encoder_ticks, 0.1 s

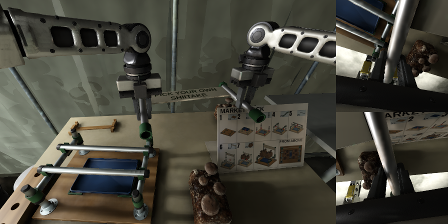R joints 111 59 -106 85 103 -98 -153, 460 -367 342, -10 0 -99, -4 -100 0, 21. L joints 112 1 -111 66 124 -85 -124, 472 -27 343, -10 0 -100, -4 -100 0, 21. Torso joints 462. Base. Camera 125 -20 609, 78 -18 -60, -23 -97 0
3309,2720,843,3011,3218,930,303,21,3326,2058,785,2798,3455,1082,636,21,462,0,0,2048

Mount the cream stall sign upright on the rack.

3310,2727,847,3029,3216,944,318,0,3332,2071,783,2821,3443,1097,640,0,462,0,0,2048
